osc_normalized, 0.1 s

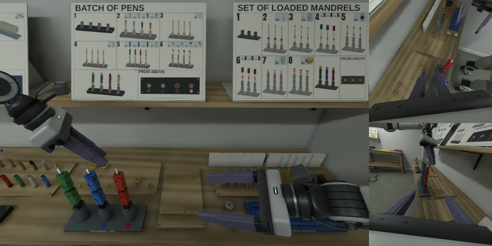R 422 -35 1000, 23 91 -34, 97 -24 0, 100. L 491 271 1040, 22 -46 -86, -85 -52 6, 27. Base. Head 4 31. Camera 160 6 1367, 85 6 -52, 7 -100 0

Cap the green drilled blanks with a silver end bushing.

[0.000, 0.000, 0.000, 0.000, 0.000, 0.000, -0.56, 0.053, 0.082, -0.087, 0.038, 0.035, 0.162, 0.66, 0.000, 0.000, 0.000, 0.000, 0.000]
